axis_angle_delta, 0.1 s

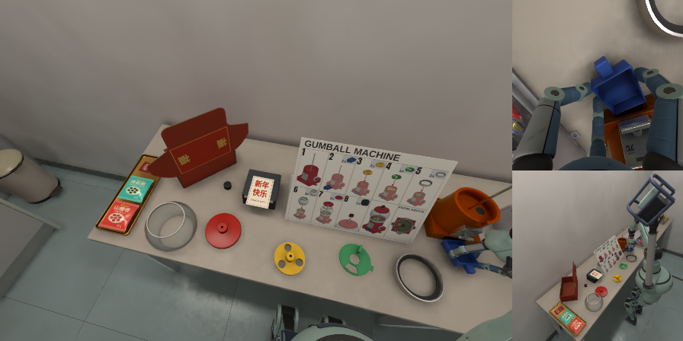R 328 -390 39, -12 1 -99, 82 56 -9, 47, tips 0 -15 145, 54 34 147, -13 9 145. Base. Camera 42 226 736, 55 12 -83, 22 -98 0

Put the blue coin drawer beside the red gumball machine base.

position: 0.3 0.0 0.1; gripper: 3.2; thumb: 0.0 0.7 -0.3; index: -1.6 -1.2 0.1; middle: 0.5 0.0 -0.2
base: 0.0 0.0 0.0
